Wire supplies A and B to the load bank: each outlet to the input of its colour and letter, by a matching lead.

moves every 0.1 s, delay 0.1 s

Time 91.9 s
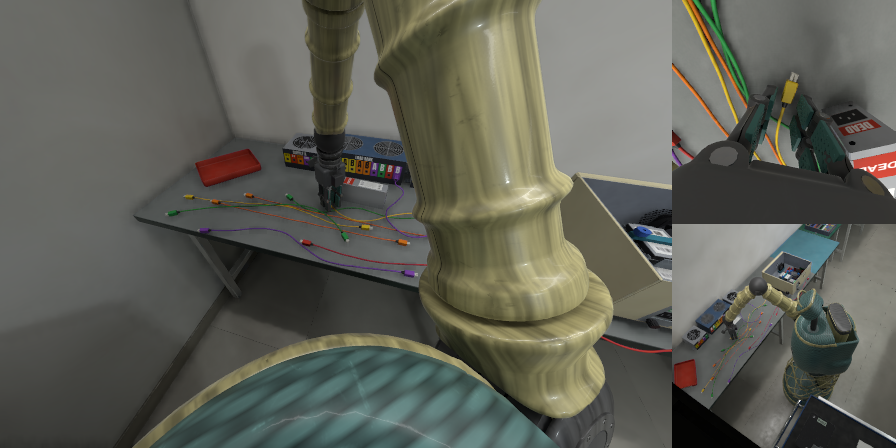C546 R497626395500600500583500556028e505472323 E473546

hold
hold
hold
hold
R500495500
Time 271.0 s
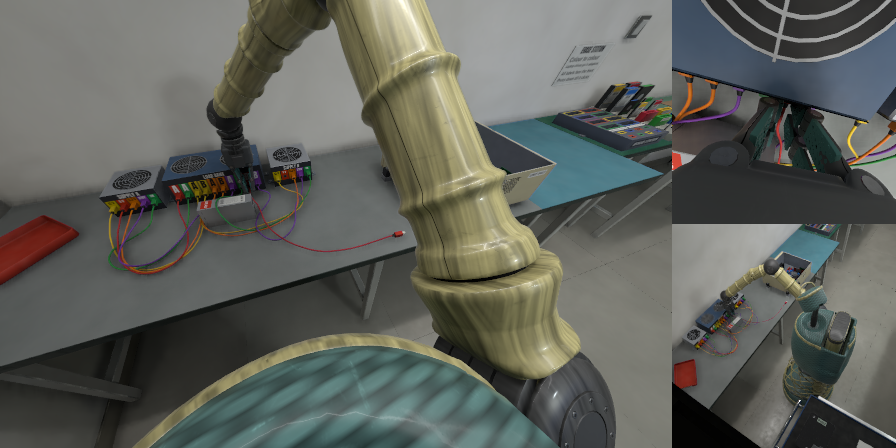C546 R425618409500600499596500529012e504493348 E473546

R500499499500500500505
hold
R500500500
R501498500
R501491499
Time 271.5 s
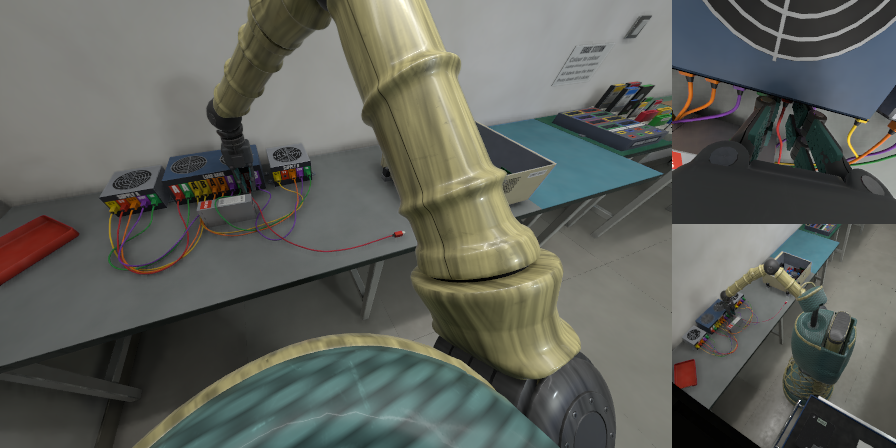C546 R425618409500600499596500529018e504493348 E473546

R502481496501500500500
R504469490
R513464484500503500500
R531473479500511500500
R546487477500518500500
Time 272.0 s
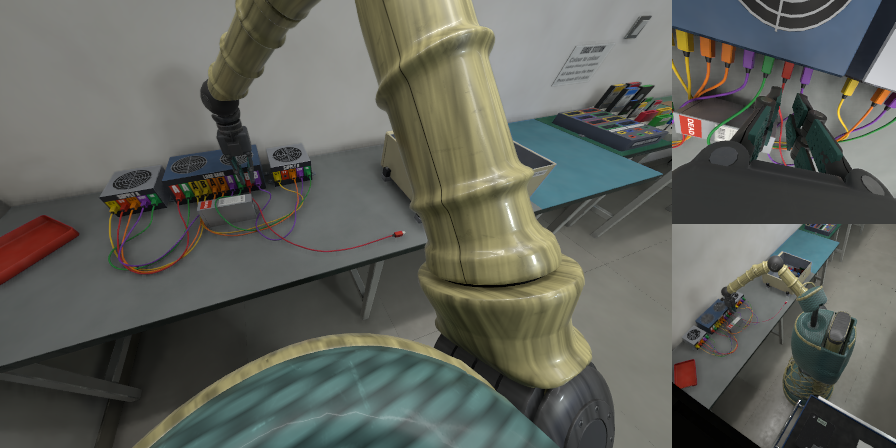C546 R430604404499600500597501525017e509485341 E473546

R554497477500522500500e527472475
R555503478499524499500e525476477
R556505479499524499500
R556506478499524499500
R556505478499523499500
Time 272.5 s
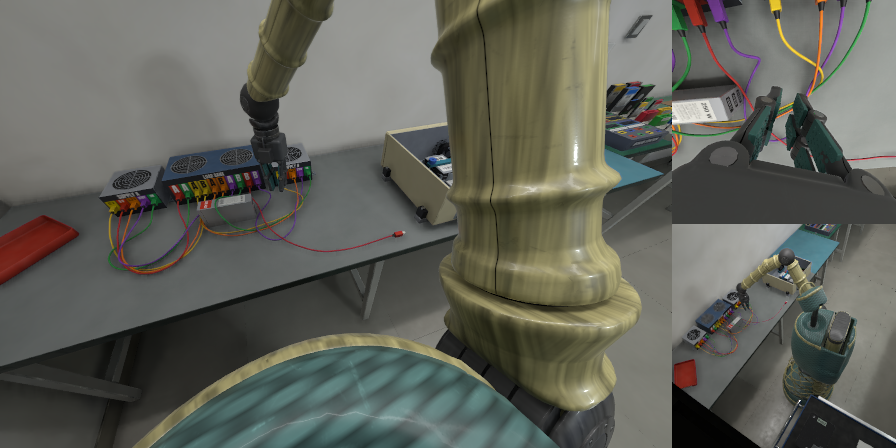C546 R459604391499600500598501482017e522469327 E473546

R556505478500523499500
R556505479500524499500
R556505478499524499500e516486477
R556505478499523499500e517488479
R556506479500523499500e514489479
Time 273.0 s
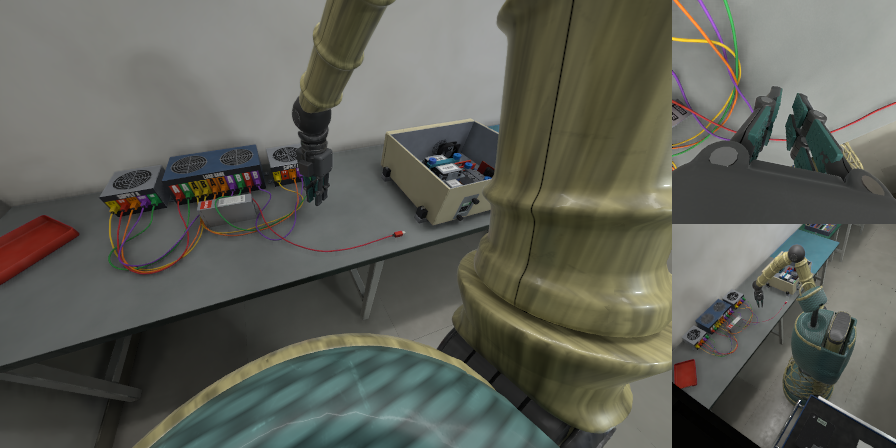C546 R490607379499600500581501441017e532460313 E473546

R555505479500523499500
R554505479499523499500
R555505479499523499500
R555506479500523499500
R554509479500520499500
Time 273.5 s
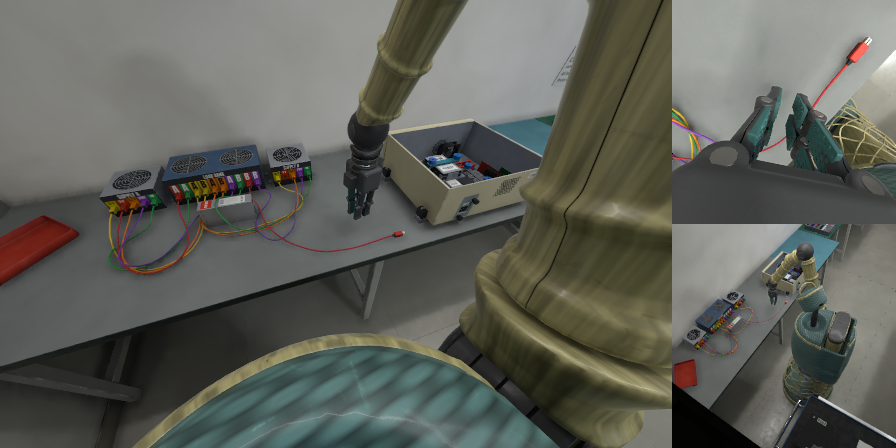C546 R520610367499600500548501412017e541454302 E473546

R549512481499515498500
R539514485499510498500
R528513489500505499500e511502506
R518510493e509502506
R511506496e502502504
